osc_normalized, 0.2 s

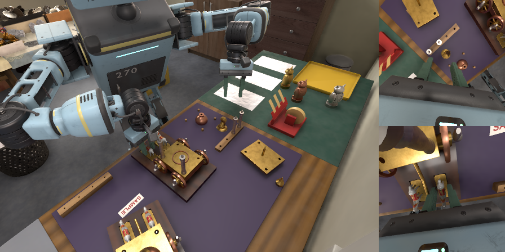R 437 -114 824, 1 1 -100, 31 -95 -1, 26. L 463 242 944, 21 -15 -97, -59 -80 0, 44. Base. Camera 929 -213 1399, -62 35 -70, 52 86 -3

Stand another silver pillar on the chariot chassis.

[0.000, 0.000, 0.000, 0.000, 0.000, 0.000, 0.52, 0.000, 0.000, 0.000, 0.000, 0.000, 0.000, 0.49, 0.000, 0.000, 0.000]
